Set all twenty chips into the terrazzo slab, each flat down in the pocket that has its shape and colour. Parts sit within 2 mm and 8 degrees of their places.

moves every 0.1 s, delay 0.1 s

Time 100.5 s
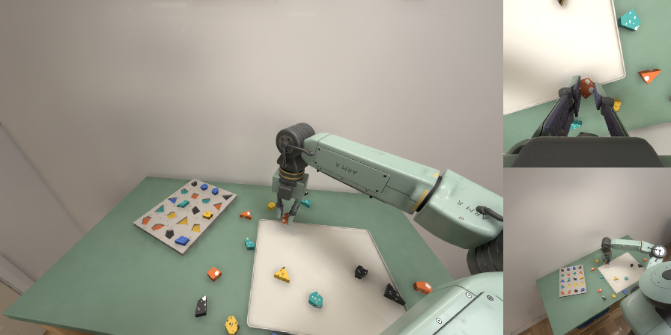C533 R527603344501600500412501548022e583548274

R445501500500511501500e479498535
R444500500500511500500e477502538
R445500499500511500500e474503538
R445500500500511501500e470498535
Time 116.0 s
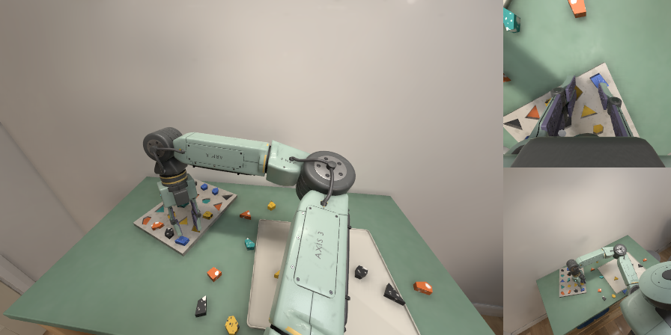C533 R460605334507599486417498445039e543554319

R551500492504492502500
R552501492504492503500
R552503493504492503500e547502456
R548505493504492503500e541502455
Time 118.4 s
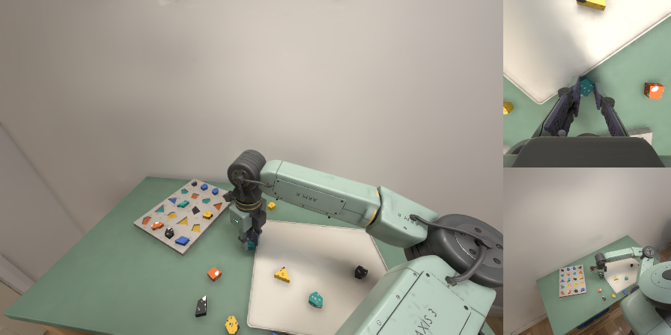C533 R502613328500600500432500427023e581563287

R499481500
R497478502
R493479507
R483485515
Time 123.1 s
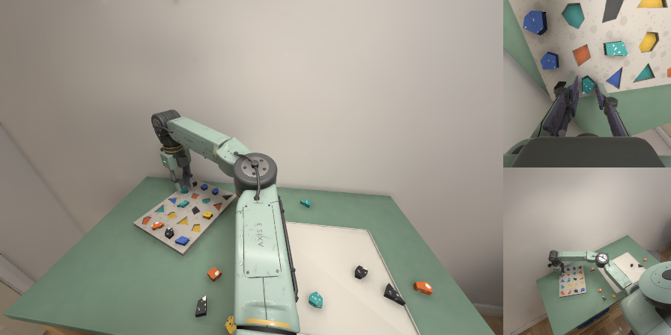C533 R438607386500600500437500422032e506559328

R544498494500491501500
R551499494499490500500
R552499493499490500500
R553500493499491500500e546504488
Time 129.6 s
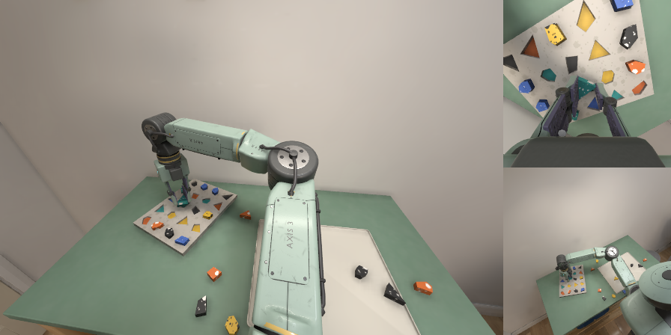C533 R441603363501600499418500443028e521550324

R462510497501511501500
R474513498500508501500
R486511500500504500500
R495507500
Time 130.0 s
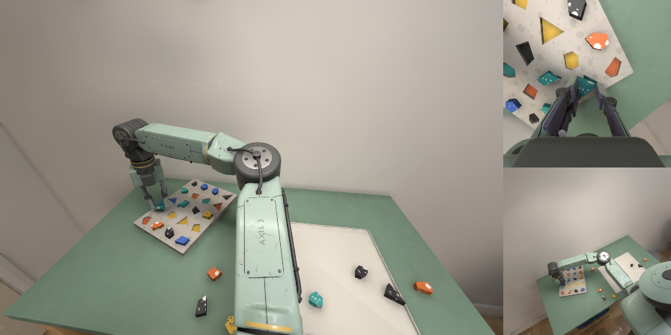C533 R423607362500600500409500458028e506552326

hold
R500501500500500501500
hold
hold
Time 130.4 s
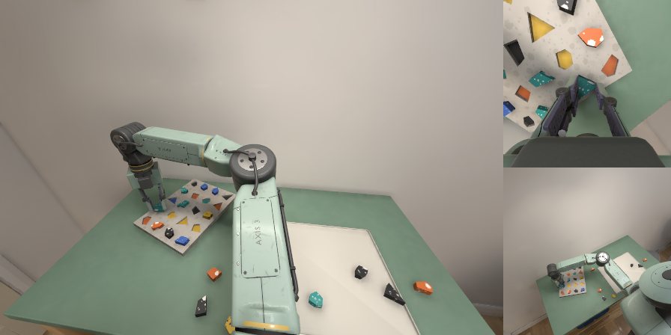C533 R422609362500600500409500459028e505553327

R501500500
R501502500
R500503500
R500504500
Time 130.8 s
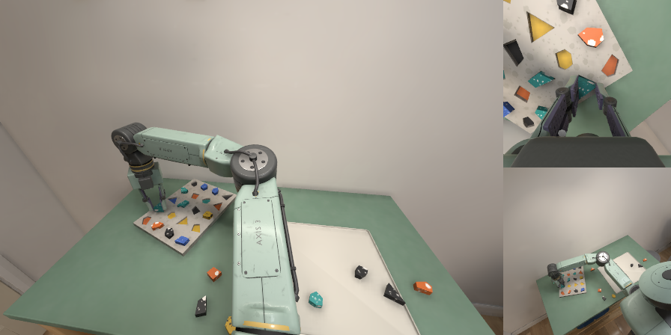C533 R422610362500600500409500459028e505553327

R500504500
R500505500
R500504500
R500502500
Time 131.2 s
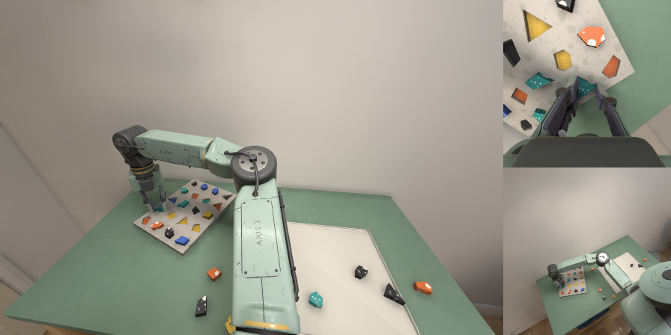C533 R422612362500600500409500459028e505554327

hold
hold
R500501500500500500514
R500501500500500500507
hold
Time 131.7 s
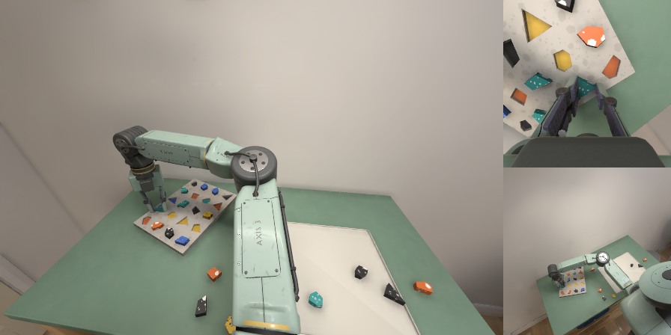C533 R422612362500600500409500459030e506554327

R500500501
hold
hold
hold
R500494500
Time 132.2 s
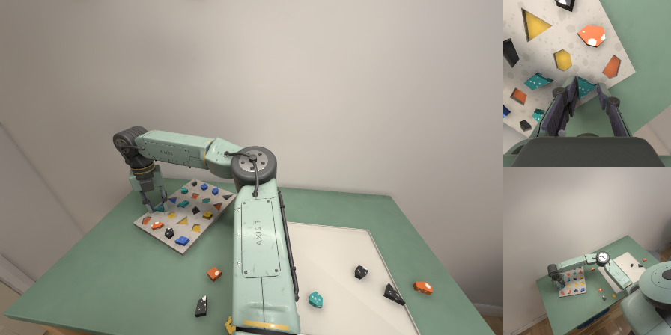C533 R422612362500600500409500459035e505554327

R501488499
R504486498500499500500
R510488497500497499505
R521491493500493500500
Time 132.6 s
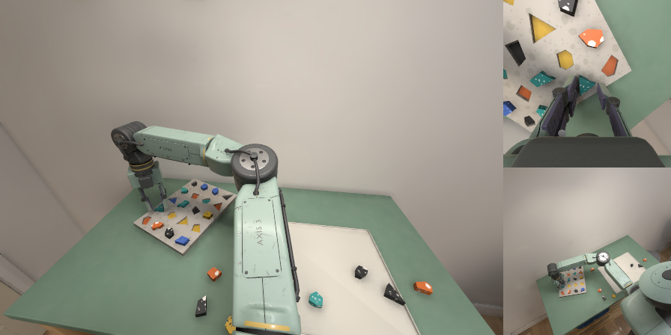C533 R423608362500600500409500458035e506553327

R532494488500489500500
R544497485500487500500
R550499483500485500500
R552500482499485500500
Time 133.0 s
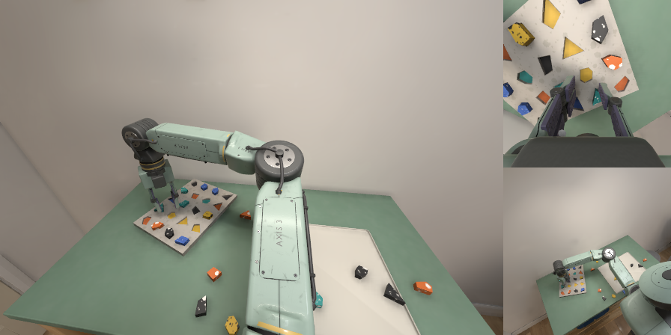C533 R436605357500600501416500445040e520550324

R553500481499485499500
R552500481499485499500
R554501481499484499500
R553501482499485500500
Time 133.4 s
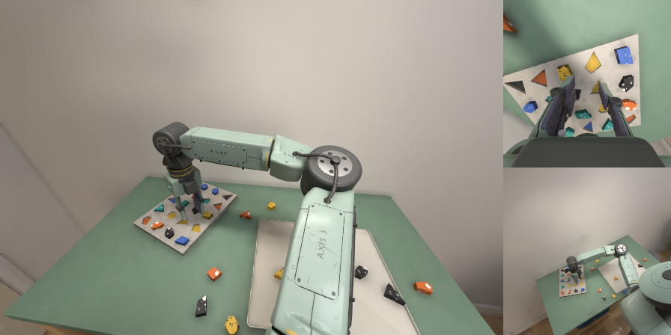C533 R459605349500600501431501428040e544550317

R553500482499485500500
R552500482499485499500e544513470
R553500481499485499500
R552500482499485499500
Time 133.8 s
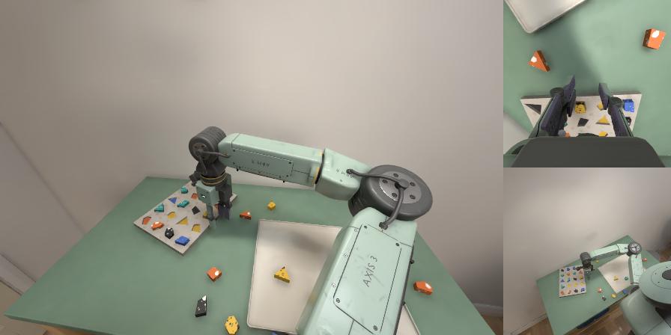C533 R482605341500600501449501414040e564554304

R552500482499485499500
R554500481499484499500e534507454
R554500481499484499500e531501449
R552500482499485500500e526503449
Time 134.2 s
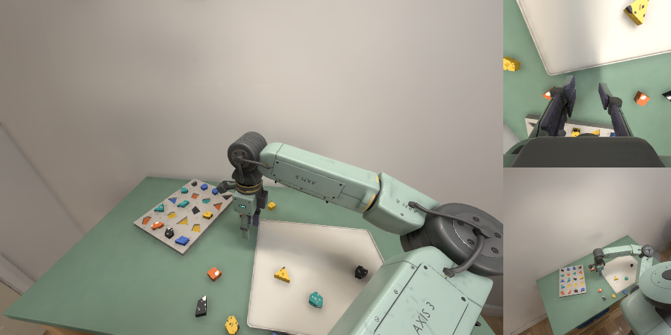C533 R505605333500600501470501405040e581559286

R553501482499485500500e522500445
R553501482499485499500e517499446
R553499481499485499500e512494444
R553499481499485500500e509498445
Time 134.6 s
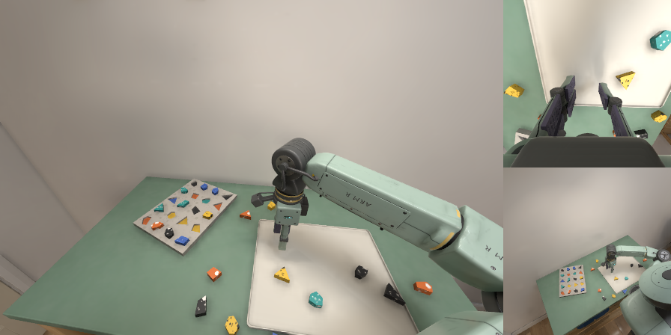C533 R527605325500600500492500400040e591560262

R551500482500485500500e504496447
R552500482500485499500e502502452
R553500482500485499500e499501455
R550502483500485499500e496498460
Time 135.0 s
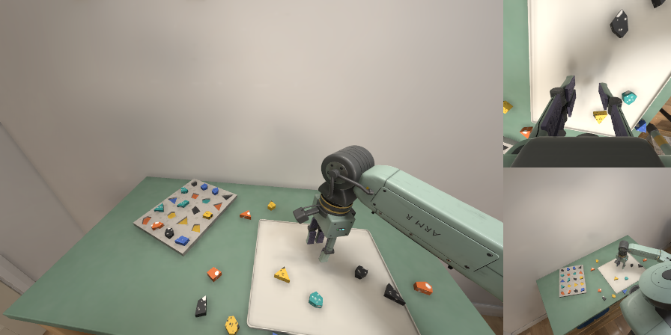C533 R551605317500600500515500401040e594559238

R547504483499485499500e497503466
R539506487499488499500e497503475
R527508491500491500500e495495481
R514507495500495499500e496494489
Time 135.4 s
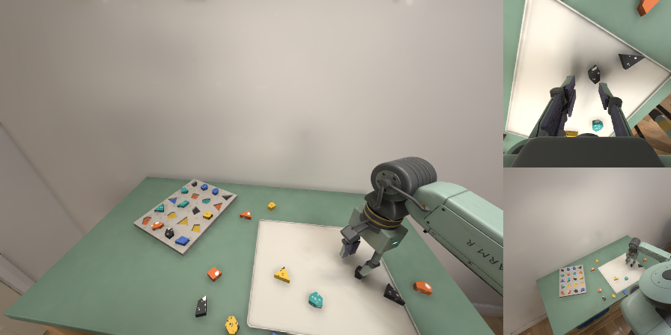C533 R570607310500600500535500406040e592561224

R505504498500498499500
R501503500
hold
hold
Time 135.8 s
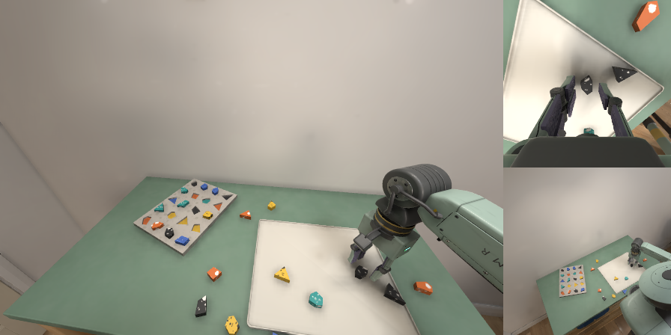C533 R574609309500600500540500408040e591560220

hold
R500505501
R499511501
R499513501
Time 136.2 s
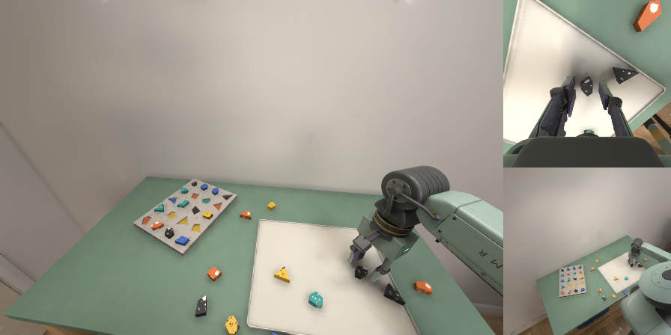C533 R574610309500600500540500408040e591560221

R500512500500500500475
R501507500
R500503500
hold
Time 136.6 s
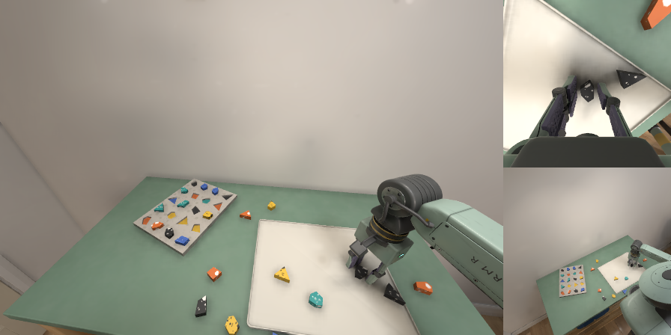C533 R574614309500600500540500408032e592562221

hold
hold
hold
R500500500500500500493
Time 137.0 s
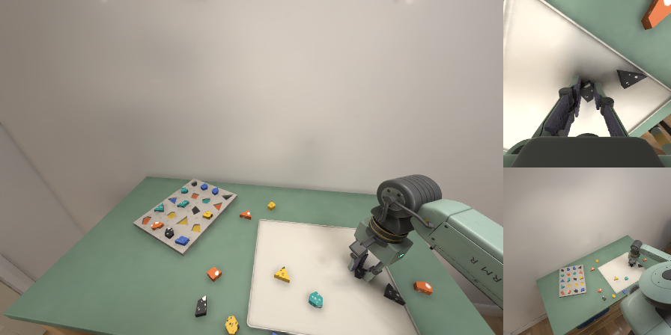C533 R574615309500600500540500408021e592562221

R500500500500500500504
hold
hold
R500489500
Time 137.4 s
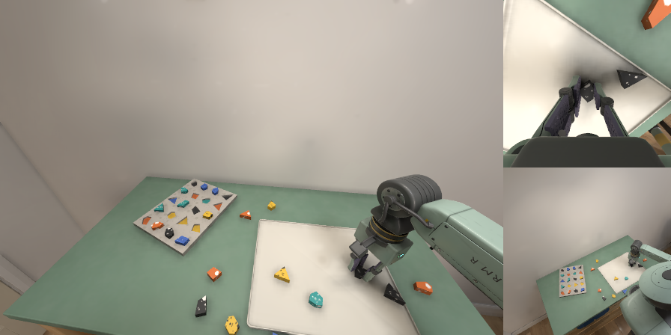C533 R574615309500600500540500408021e592562221

R500479500
R500479500
R500487500
R500500500
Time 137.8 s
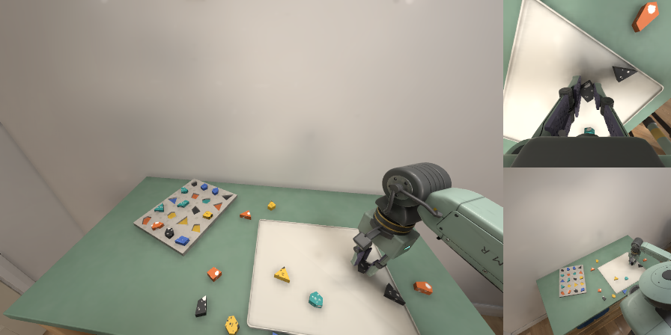C533 R574607309500600500540500408021e591559221

R500510500
R500513500
R500511500
R500506500
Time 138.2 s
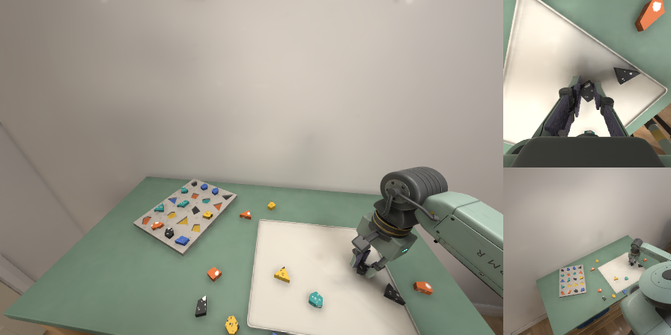C533 R574611309500600500540500408021e592561221

hold
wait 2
R500502500
R500503500
R500504500
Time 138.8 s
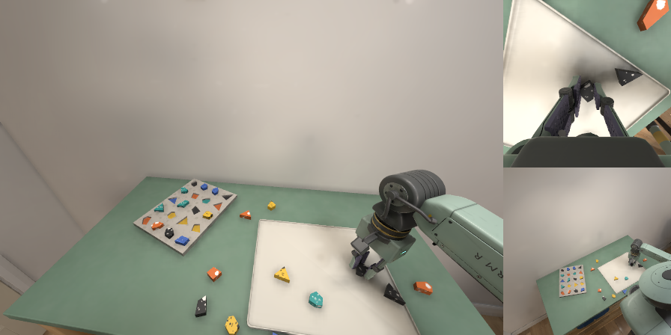C533 R574612309500600500540500408021e592561221

R500504500
R500504500
R500503500
R500502500
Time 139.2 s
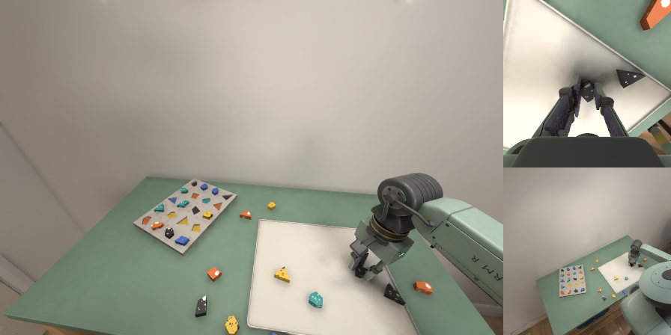C533 R574614309500600500540500408021e592562221

R500502500
R500502500
R500500500
hold
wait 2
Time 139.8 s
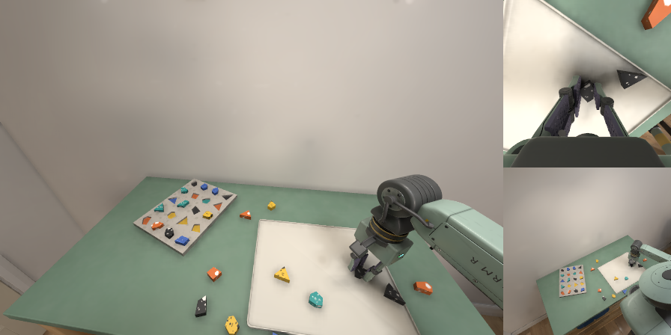C533 R574615309500600500540500408021e592563221

hold
hold
R501499500500500500517
hold
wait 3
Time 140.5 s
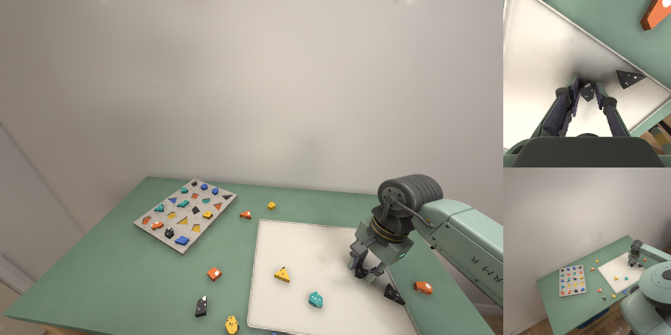C533 R574614309500600500540500408032e592563221

hold
hold
hold
R500495500
R499489500
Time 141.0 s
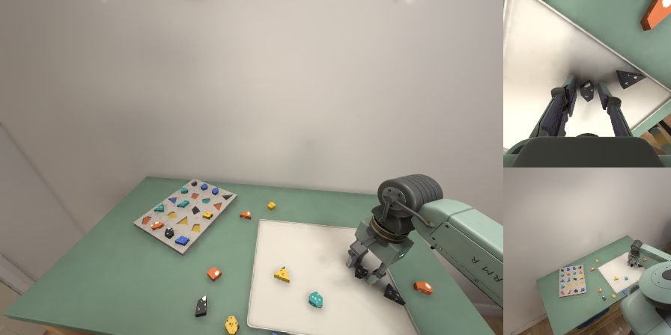C533 R574614309500600500540500408038e592563221

R500488500
R500490500
R501493500
R501496500
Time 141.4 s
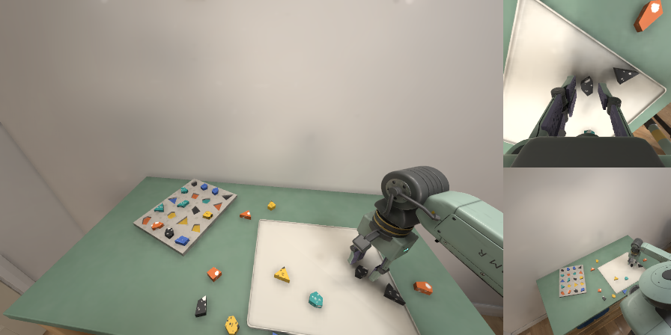C533 R574609309500600500540500408038e592560221

hold
hold
R500501500
hold
hold
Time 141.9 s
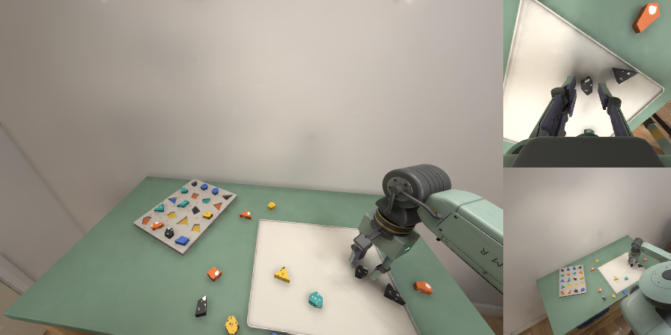C533 R575609309500600500540500408038e592560221

hold
R499501500
R498504500
R497507499
R497509499
R499510500
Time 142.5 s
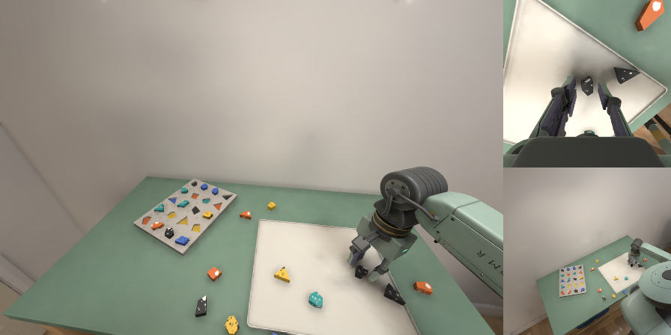C533 R574611309500600500540500408038e592561221

R500510500500500500478
R500507500
hold
hold
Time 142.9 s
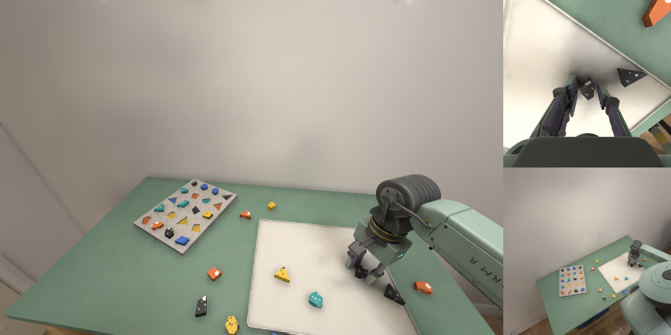C533 R574615309500600500540500408031e592563221

R500500500
hold
hold
R500489500
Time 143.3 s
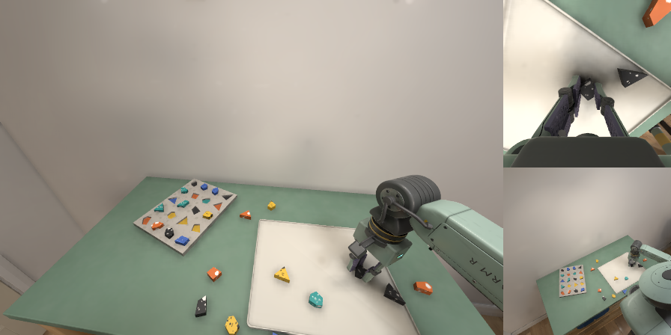C533 R574615309500600500540500408022e592563221

R500479500
R500479500
R500486500
R500500500
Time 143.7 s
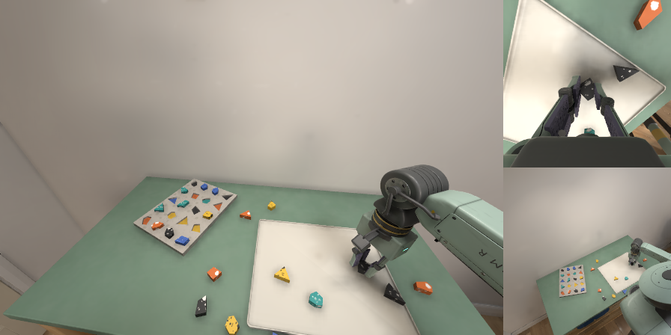C533 R574608309500600500540500408022e591560221

R500511500
R500514500
R500511500
hold
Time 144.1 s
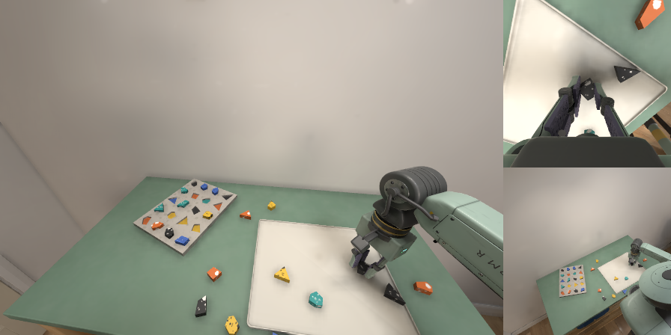C533 R574611309500600500540500408022e592561221

hold
hold
R500501500
R501503500
R501504500
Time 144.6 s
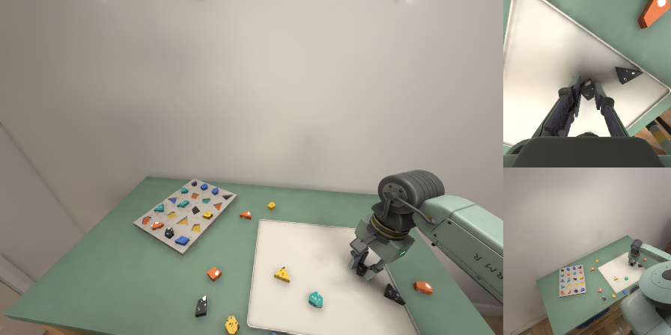C533 R574612309500600500540500408022e592562221

R500504500
R499504500
R500503500
R500503500
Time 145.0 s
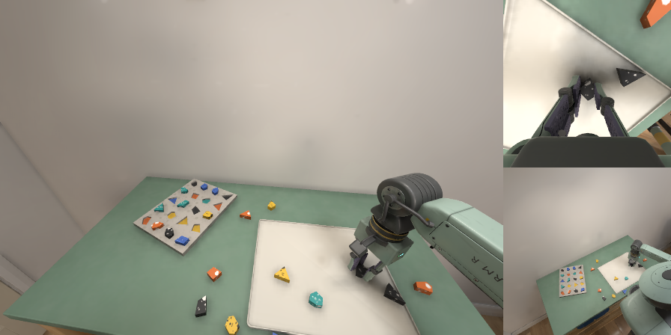C533 R574614309500600500540500408022e592563221

hold
R500502500
R500502500
R500500500
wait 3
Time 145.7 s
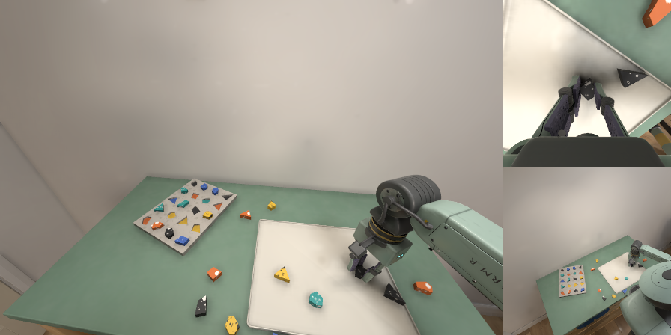C533 R574615309500600500540500408022e592563221

hold
hold
R500499500500500500517
hold
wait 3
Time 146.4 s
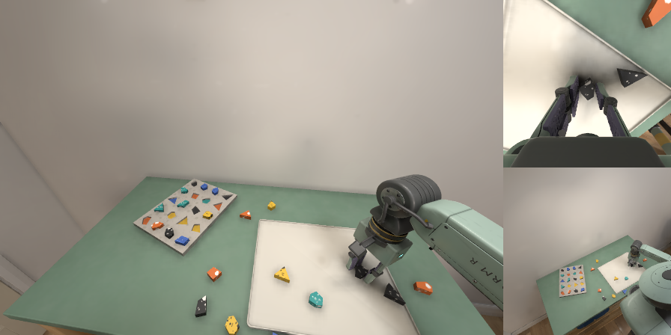C533 R574614309500600500540500408033e592563221

hold
hold
hold
R500493500
R500487500
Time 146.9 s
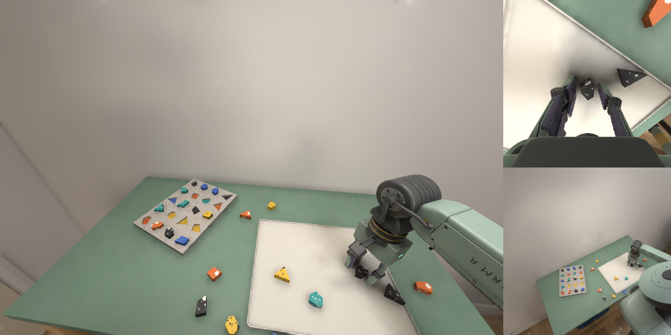C533 R574614309500600500540500408039e592563221

R500485500
R500487500
R500491500
R500496500
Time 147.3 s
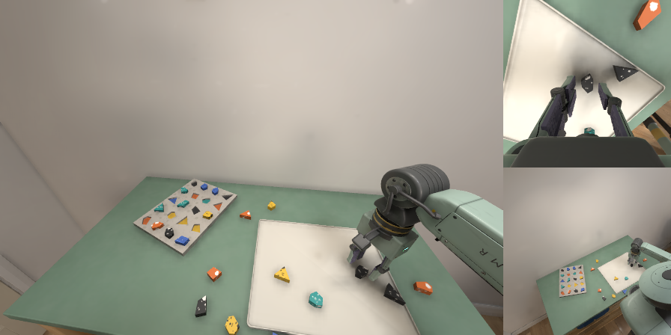C533 R574608309500600500540500408039e592560221

hold
hold
hold
R500507500
R500514500
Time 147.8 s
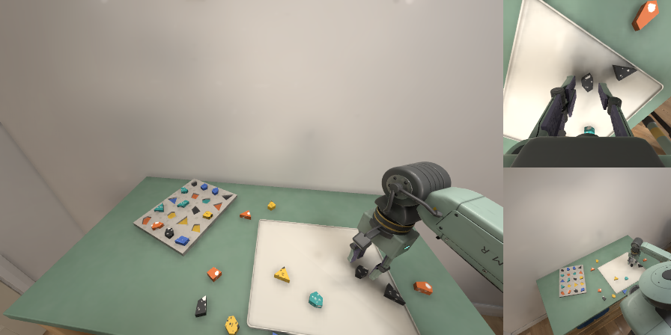C533 R574608309500600500540500408039e591560221

R499517500
R499513500500500500477
R500508500
R500504500
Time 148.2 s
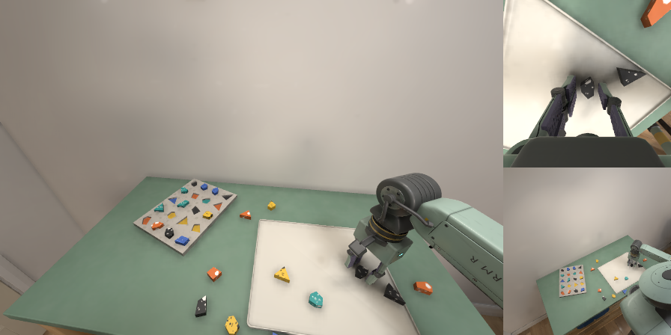C533 R573614309500600500540500408036e592563221

hold
hold
hold
R500489500
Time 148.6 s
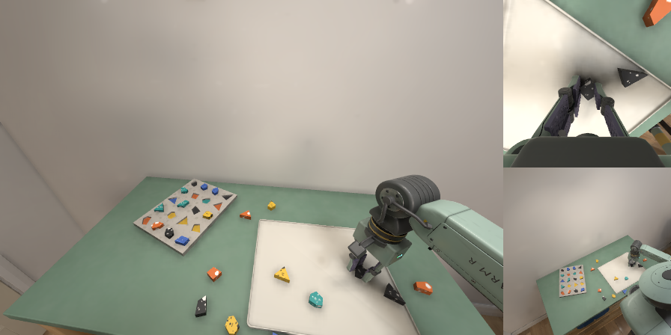C533 R573615309500600500540500408022e592563221

R500479500
R500479500
R500487500
R500500500
